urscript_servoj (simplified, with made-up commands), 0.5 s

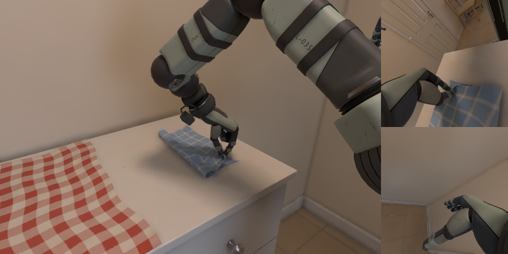R joints 147 -14 50 60 58 -38 -11, 560 50 1210, 0 0 -100, 100 0 0, 81, tips 13 -10 103, 18 89 104, 3 90 105, -11 90 102. L joints 140 32 -52 92 -69 -48 -86, 368 432 977, 0 -1 -100, -24 97 -1, 0, tips 13 -33 104, 14 -44 105, 6 -38 52, -9 -36 47. Torso joints 732. Camera -224 427 1317, 90 13 -42, 15 -99 1
right: servoj([2.5608, -0.2419, 0.8658, 1.0556, 1.0038, -0.6628, -0.1995])
right: rq_move(0)
right: set_thumb([0.013, -0.010, 0.103])
right: set_index([0.018, 0.089, 0.104])
right: set_middle([0.003, 0.090, 0.105])
right: set_ring([-0.011, 0.090, 0.102])
left: servoj([2.4519, 0.5578, -0.9018, 1.6137, -1.2019, -0.8371, -1.5007])
left: rq_move(255)
left: set_thumb([0.013, -0.033, 0.104])
left: set_index([0.014, -0.044, 0.105])
left: set_middle([0.006, -0.038, 0.052])
left: set_ring([-0.009, -0.036, 0.047])
set_torso([0.732])

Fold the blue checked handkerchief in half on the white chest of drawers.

left: rq_move(232)
left: set_thumb([0.013, -0.025, 0.105])
left: set_index([0.013, -0.054, 0.105])
left: set_middle([0.006, -0.037, 0.061])
left: set_ring([-0.009, -0.033, 0.055])
